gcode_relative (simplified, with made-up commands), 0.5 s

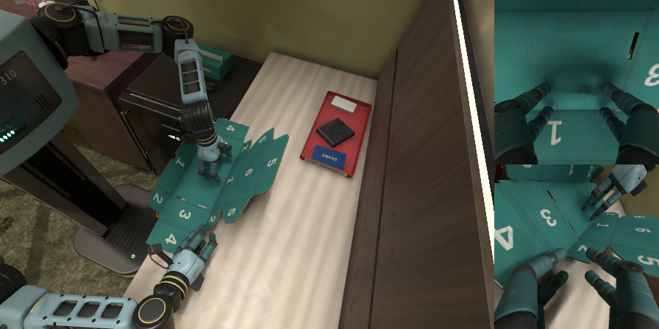R 561 -40 903, -9 86 -50, 52 47 71, 24, tips 19 -20 131, 19 20 131, -19 20 131, -19 -20 131. L 504 181 881, 20 0 -98, -2 100 0, 68, tips 18 42 131, 19 -42 131, -19 -42 131, -19 41 131. Base. Camera 711 -170 1534, -17 51 -84, 93 37 4

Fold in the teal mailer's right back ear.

T1 G91 G1 X-18.2 Y27.1 Z6.6 A0.2 B0.1 C0.0 S23.2
T2 G91 G1 X0.0 Y0.0 Z0.0 A0.0 B0.0 C0.0 S52.7
T2 M100 (thumb) -0.1 -0.9 0.6
T2 M100 (index) 0.0 1.1 -0.4
